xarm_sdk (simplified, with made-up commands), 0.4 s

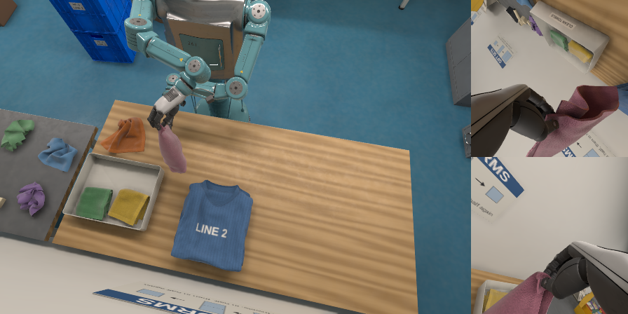R 623 1 1222, 43 -32 -85, 68 -51 53, 2, tips 14 42 122, 19 59 125, 4 60 125. L 551 -45 1052, 80 60 5, -60 80 1, 0, tips 17 -43 122, 21 -58 125, 4 -56 123. Base. Camera 980 336 1982, -36 -8 -93, -20 98 -1
right.set_servo_cartesian([623.2, 0.5, 1221.8, 147.9, 0.0, 53.1])
right.set_gripper_position(16)
right.move_thumb(13.8, 42.3, 122.0)
right.move_index(18.9, 58.5, 124.6)
right.move_middle(4.1, 59.6, 125.1)
left.set_servo_cartesian([551.3, -44.9, 1051.8, 6.0, 87.0, 42.9])
left.set_gripper_position(0)
left.move_thumb(16.6, -42.7, 122.1)
left.move_index(20.9, -57.8, 124.7)
left.move_middle(3.8, -56.4, 123.5)
base.move(0.0, 0.0, 0.0)

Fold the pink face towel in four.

right.set_servo_cartesian([623.1, 0.7, 1221.9, 147.9, -0.1, 53.2])
right.set_gripper_position(0)
right.move_thumb(18.5, 67.3, 109.4)
right.move_index(19.7, 40.3, 116.6)
right.move_middle(4.7, 49.2, 120.0)
left.set_servo_cartesian([572.1, -55.9, 1045.3, 6.4, 87.0, 47.2])
left.move_thumb(20.6, -71.9, 105.9)
left.move_index(19.3, -34.9, 113.4)
left.move_middle(4.7, -48.4, 119.3)
